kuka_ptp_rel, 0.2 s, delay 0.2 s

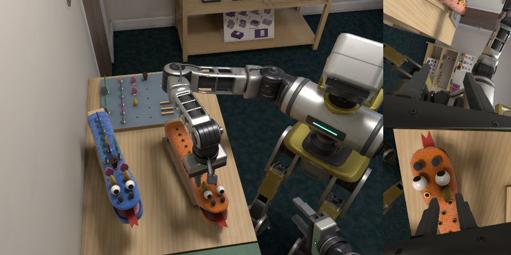R joints 99 51 -83 110 -80 101 -2, 407 -204 193, 0 0 -100, 89 -46 0, 27. L joints 68 53 -71 109 146 -68 13, 329 57 203, -44 -84 -31, -15 -27 95, 56. Torso joints 357. Base. Camera 887 134 1107, -51 -41 -76, -63 78 1

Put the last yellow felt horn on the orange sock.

R: PTP_REL {A1 2.57, A2 4.80, A3 0.74, A4 0.65, A5 1.87, A6 3.03, A7 -2.59}
L: PTP_REL {A1 -0.04, A2 -0.05, A3 -0.03, A4 -0.10, A5 -0.01, A6 -0.03, A7 -0.06}
